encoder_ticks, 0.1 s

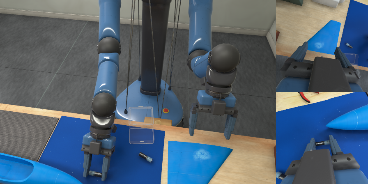R joints -12 62 39 -11 -57 16, 882 -88 21, 71 -2 -71, -3 -100 0, 49. L joints 2 59 80 0 -110 0, 752 244 146, 47 2 -88, 5 -100 0, 94. Torso joints 545. Camera 1119 84 702, -66 -10 -74, -16 99 0
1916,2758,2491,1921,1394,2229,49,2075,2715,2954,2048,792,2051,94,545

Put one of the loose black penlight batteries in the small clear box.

1907,2733,2573,1928,1329,2215,35,2075,2714,2956,2048,790,2051,94,545
